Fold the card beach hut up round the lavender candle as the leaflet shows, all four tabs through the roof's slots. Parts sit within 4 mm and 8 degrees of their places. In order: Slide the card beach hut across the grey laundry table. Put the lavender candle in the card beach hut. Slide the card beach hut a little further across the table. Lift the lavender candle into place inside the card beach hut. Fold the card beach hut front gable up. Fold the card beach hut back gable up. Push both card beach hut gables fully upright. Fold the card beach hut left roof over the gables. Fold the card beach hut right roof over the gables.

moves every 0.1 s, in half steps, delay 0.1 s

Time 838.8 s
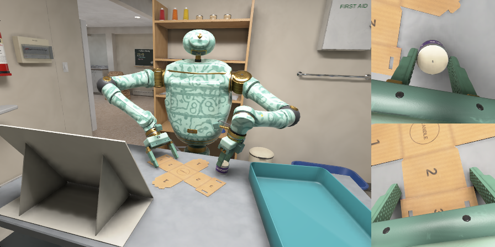C517 R483609453549574454432500427109e401532508 L541599437477595521568500573049e615554464

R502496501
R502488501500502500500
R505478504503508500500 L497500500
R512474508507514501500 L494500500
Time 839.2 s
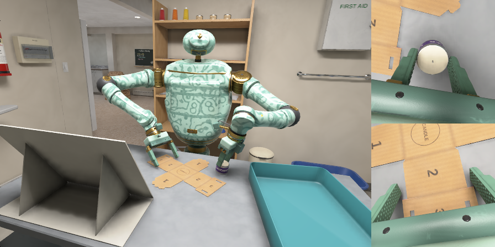C517 R483607453549574454430501428109e401531508 L541599437477595521568500573049e615554464

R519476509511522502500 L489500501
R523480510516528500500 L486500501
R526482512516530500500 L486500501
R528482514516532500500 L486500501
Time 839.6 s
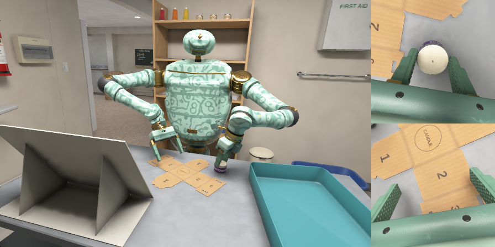C517 R488602455540579453419507442109e404530505 L539600437477595521568500573049e613554463

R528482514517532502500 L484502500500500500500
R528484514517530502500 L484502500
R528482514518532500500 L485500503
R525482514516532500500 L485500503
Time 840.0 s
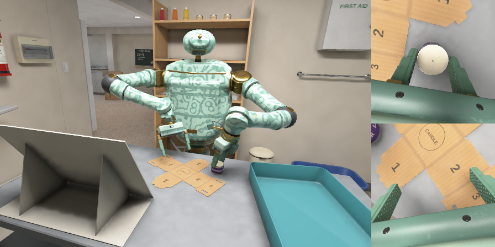C517 R494599458528585456407513465109e411528498 L535600437477595521568500573049e610555462

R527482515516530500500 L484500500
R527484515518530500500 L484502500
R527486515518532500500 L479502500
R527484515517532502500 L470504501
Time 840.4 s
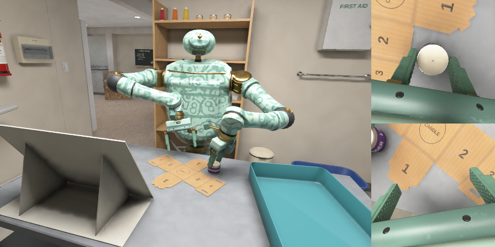C517 R500595461518591463402516491109e420526492 L532600437477595521568500573049e607556461

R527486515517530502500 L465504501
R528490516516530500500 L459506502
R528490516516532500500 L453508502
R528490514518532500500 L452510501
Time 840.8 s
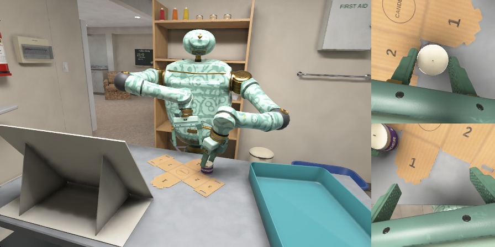C517 R506592464509595471403514517109e430524487 L523600437477595521568501573049e601556458

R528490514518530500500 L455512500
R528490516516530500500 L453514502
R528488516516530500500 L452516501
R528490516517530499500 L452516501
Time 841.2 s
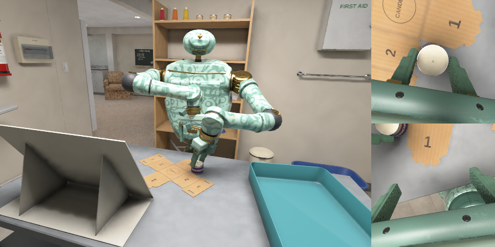C517 R513590468503599483410510542109e439524484 L513601437477595522568500573049e592557456

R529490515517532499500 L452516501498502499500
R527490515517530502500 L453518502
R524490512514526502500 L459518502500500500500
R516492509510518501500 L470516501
